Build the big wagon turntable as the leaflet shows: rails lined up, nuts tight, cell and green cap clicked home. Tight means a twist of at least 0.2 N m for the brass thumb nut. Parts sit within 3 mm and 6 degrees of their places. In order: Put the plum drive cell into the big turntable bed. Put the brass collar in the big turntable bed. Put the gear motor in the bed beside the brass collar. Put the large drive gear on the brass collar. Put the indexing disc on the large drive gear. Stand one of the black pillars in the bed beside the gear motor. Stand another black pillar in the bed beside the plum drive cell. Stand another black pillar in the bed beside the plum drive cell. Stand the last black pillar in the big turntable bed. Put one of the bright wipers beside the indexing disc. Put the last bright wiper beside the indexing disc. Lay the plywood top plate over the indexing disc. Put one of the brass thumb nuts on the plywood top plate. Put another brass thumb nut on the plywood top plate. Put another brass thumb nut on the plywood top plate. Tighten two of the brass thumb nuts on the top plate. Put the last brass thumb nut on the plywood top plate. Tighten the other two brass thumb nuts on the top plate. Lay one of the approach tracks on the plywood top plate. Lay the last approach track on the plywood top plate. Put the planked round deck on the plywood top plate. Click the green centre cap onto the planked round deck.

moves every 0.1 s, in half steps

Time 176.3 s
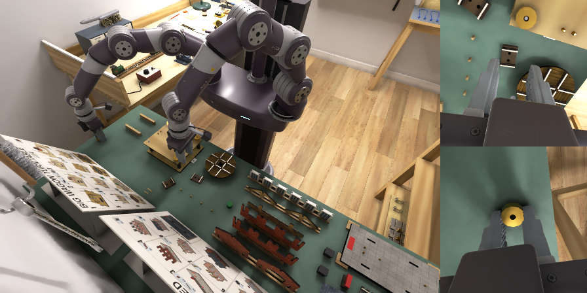C550 R363685416500600500421500561023e413585438 L466655369500600500547500589034e514553392

hold
hold
R501480502
R503458500
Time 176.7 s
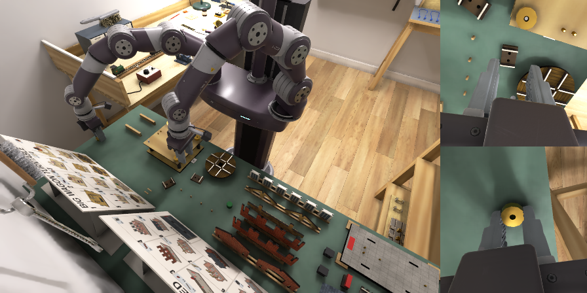C550 R362683416500600500421500561023e413584438 L466655369500600500547500589034e514553392

R506436500
R513424497500496500500
R530418493500484500500
R552420488500472500500
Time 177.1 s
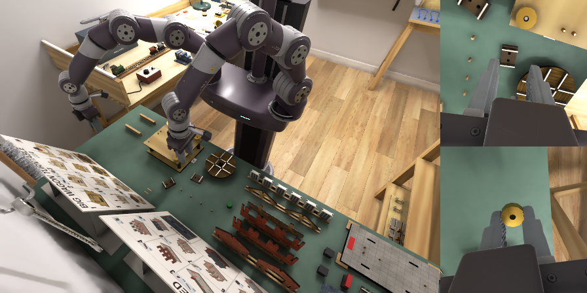C550 R367667415499600499416500555023e418573439 L466655369500600500547500589034e514553392

R577440483502458499500
R593466477502450499500
R599484475502446499500
R603494473500444497500
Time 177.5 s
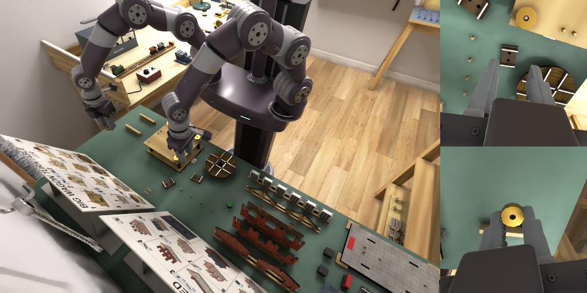C550 R386661410499600500402499521023e430560438 L466655369500600500547500589034e514553392

R606498474500442497500
R604498475502444499500
R604498475500444500500
R602498475499446498500
